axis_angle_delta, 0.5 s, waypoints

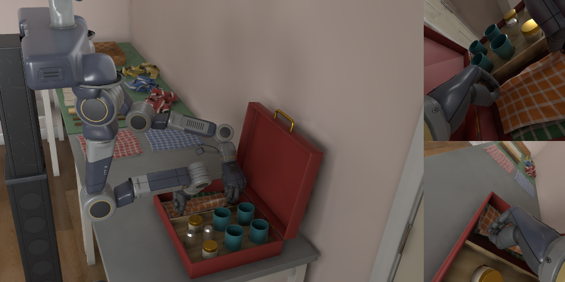R 342 -106 49, 0 0 -100, 0 100 0, 0, tips 15 38 123, 24 48 125, 5 48 124, -10 43 56, -22 42 51. L 527 -107 49, 0 0 -100, 0 100 0, 0, tips 16 -42 123, 24 -53 125, 6 -52 124, -10 -43 56, -22 -42 51. Base. Camera -71 -1222 952, 37 80 -47, 92 -39 5

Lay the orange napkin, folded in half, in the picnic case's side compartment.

right position: 0.0 -0.1 -0.4; rotation: -0.79 -0.46 -0.40 0.1; thumb: 0.2 1.5 -0.6; index: -0.3 -0.9 -0.4; middle: 0.0 -0.6 -0.4; ring: 0.0 0.0 0.0; little: 0.0 0.0 0.0
left position: 0.1 0.0 -0.4; rotation: -0.56 -0.79 0.23 0.2; thumb: 0.1 -1.5 -0.6; index: -0.2 1.0 -0.4; middle: -0.1 0.7 -0.4; ring: 0.0 0.0 0.0; little: 0.1 0.0 0.0
base: 0.0 0.0 0.0
